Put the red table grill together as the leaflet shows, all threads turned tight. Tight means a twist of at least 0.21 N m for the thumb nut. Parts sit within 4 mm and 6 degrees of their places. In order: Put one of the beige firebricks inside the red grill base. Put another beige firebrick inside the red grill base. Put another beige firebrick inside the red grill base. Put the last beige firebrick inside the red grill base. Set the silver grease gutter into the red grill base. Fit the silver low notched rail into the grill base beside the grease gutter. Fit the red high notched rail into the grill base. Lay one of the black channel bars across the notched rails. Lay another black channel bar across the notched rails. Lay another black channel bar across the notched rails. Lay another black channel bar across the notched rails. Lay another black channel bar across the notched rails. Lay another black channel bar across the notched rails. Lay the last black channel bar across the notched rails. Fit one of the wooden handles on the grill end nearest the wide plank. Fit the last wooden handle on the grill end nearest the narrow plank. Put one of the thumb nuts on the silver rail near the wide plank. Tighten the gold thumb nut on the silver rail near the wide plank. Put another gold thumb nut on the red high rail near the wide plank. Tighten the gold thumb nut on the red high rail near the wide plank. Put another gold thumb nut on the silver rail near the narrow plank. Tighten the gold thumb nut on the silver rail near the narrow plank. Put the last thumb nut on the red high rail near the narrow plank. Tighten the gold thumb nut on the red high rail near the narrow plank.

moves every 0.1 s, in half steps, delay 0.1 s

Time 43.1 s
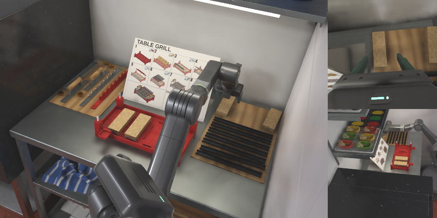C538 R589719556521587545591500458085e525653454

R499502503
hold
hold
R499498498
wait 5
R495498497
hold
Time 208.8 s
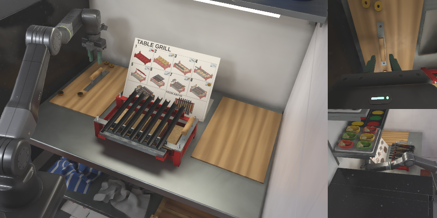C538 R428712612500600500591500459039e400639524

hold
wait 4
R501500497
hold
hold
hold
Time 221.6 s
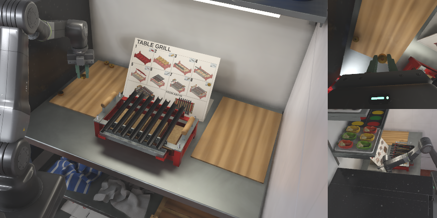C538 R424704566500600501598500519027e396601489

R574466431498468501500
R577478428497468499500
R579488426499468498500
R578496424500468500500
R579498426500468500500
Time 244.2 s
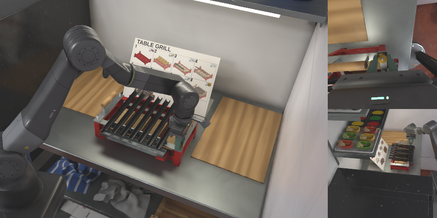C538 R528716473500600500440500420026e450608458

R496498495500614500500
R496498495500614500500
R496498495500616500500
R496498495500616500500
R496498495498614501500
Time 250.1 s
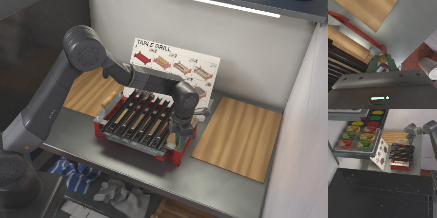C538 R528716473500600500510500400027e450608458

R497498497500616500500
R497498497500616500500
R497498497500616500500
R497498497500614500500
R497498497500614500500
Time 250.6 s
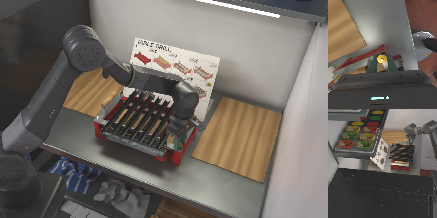C538 R528716473500600500419500442027e450608458

R497498497500616500500
R496498495500616500500
R496498495500614500500
R496498495500614500500
R497498497500616500500
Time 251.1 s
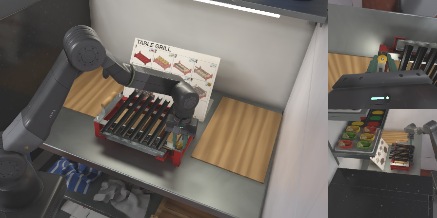C538 R528716473500600500409500541027e450608458

R497498497500610500510
R497498497500572500500
R497498497500534500500
hold
hold
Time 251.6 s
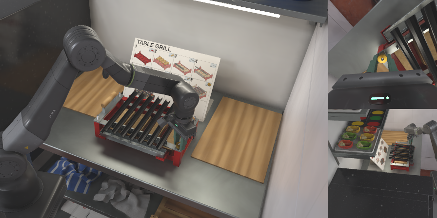C538 R528716473500600500444500583037e450608458

hold
hold
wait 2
R497498499500458500500
R497498499500414500500
R497498499500396500500
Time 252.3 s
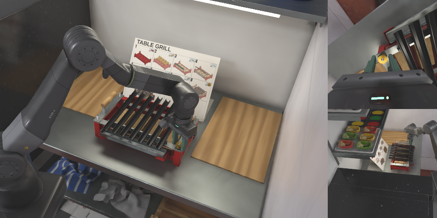C538 R527716473500600500421500562037e450608458

R497500499500396500500
R497500499500396500500
R498498501500396500500
R498498501500394500500
R497498499500394500500
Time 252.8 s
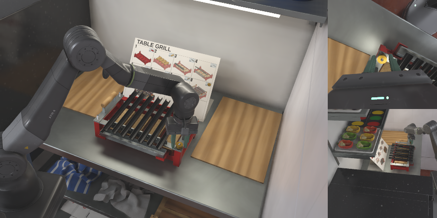C538 R527716473500600500405500470037e450608458

R497498499500396500500
R497498499500396500500
R498498501500396500500
R497498499500396500500
R497498499500396500500
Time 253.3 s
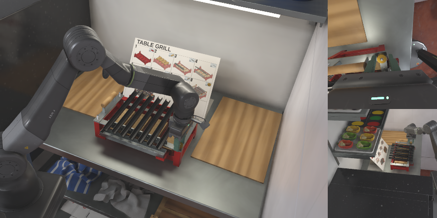C538 R527716473500600500471500404037e450608458

R497498499500396500500
R498500501500394500500
R498500501500394500500
R497498499500396500500
R497498499500396500500
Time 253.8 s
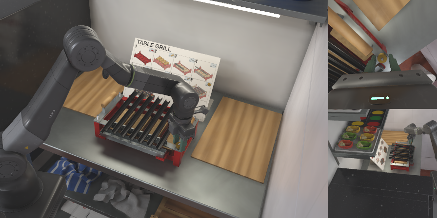C538 R527716473500600500563500423037e450608458

R497498499500396500500
R498498501500396500500
R497498499500396500500
R497498499500394500500
R499498498500394500500
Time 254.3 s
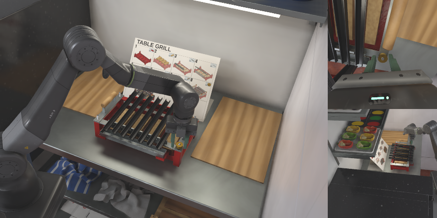C538 R527716473500600500600500509037e450608458

R500498500500396500500
R498500501500396500500
R497500499500402500463
R497498499500436500500
R497498499502472499500
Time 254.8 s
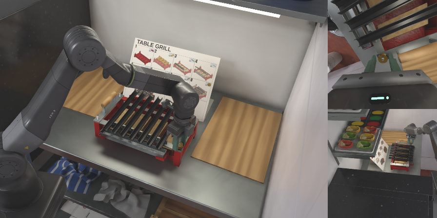C538 R527716473500600499559501581035e451608458

R498498501502490499500
R495498497500498500500
hold
hold
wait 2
R495498497500544500500
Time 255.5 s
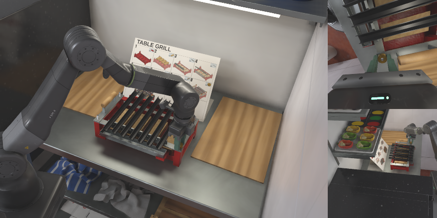C538 R528716473500600500558500582026e450608458

R495498497500586500500
R495498497500602500500
R495498497500604500500
R495498497500606500500
R497498497500606500500
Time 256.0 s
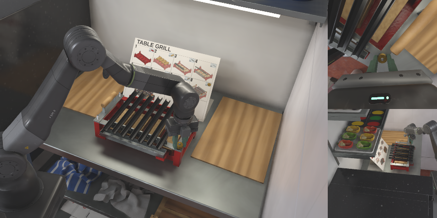C538 R528716473500600500599500512026e450608458

R497498497500604500500
R497498497500604500500
R497498497500606500500
R497498497500606500500
R497498497500604500500
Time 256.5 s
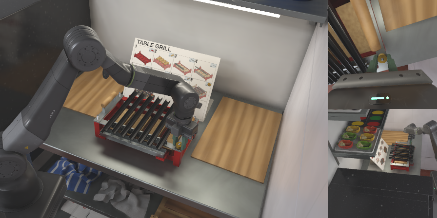C538 R528716473500600500567500426026e450608458

R497498497500604500500
R497498497500606500500
R497498497500606500500
R497498497500604500500
R497498497500604500500
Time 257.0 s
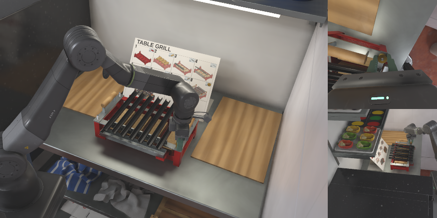C538 R528716473500600500479500402026e450608458

R497498497500604500500
R497498497500606500500
R497498497500606500500
R496498495500604500500
R496498495500604500500
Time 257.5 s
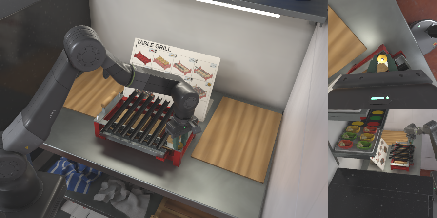C538 R528717473500600500408500460026e450608458

R496498495500598500500
R496498495500564500500
R496498495500528500500
hold
hold
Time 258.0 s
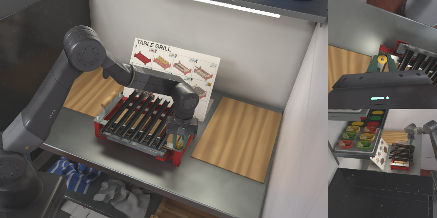C538 R528717473500600500400500505027e450608458

R495498497500504500510
R495498497500504500509
hold
hold
hold
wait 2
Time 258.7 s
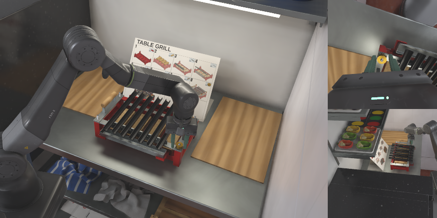C538 R527716473500600500400500506036e450608458

hold
R497470503500500500500
R488444508501496502500
R461440528503490503503
R432454548506486506504
R415468562506484506500
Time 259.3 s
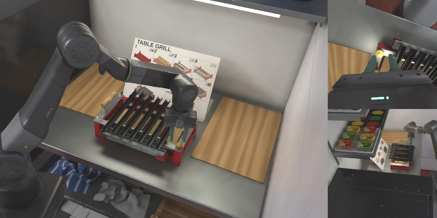C538 R522707477498600502400498502036e442602457

R410478565506482506506
R407484569507482508500
R407486569509482508500
R408488566509482508500
R406490567509482508500
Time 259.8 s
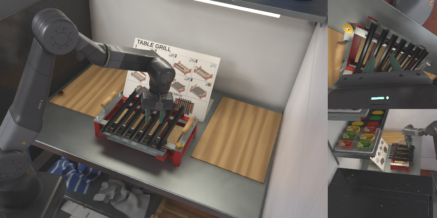C538 R495701497490599508402492483042e428595460

R406492567508482506500
R406492567508484506500
R406492567511484507500
R409492568511482507500
R409490568510482505500
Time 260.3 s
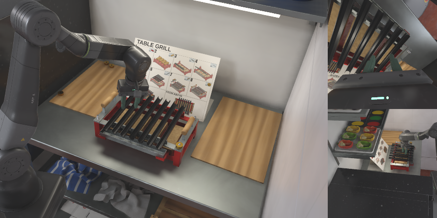C538 R473700513484598513406489468042e416592462

R406490567510484505500
R406492567510484505500
R409492568510482505500
R409492568512482504500
R408490566512484504500
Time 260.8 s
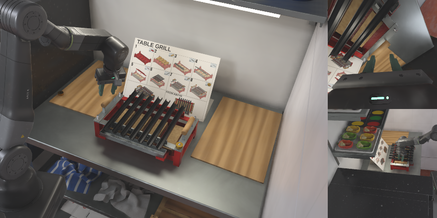C538 R448698532477596518413489452042e407590465

R408494566512484504500
R409500568512484504500
R409508568512484504500
R408514566512484504500
R412524565512484504500
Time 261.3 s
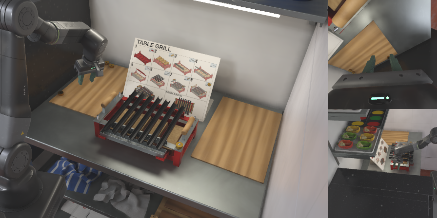C538 R423698550471593524422491438042e400592471

R416536564514484504500
R421550560514484504500
R428560555513484502500
R438566548513484502500
R450566540511486503500
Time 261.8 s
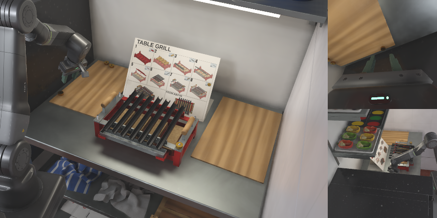C538 R400713568464588530433498425042e396598485

R468552525509492501500
R484536514504496501500
R493520504503498501500
R496510501
R497504499
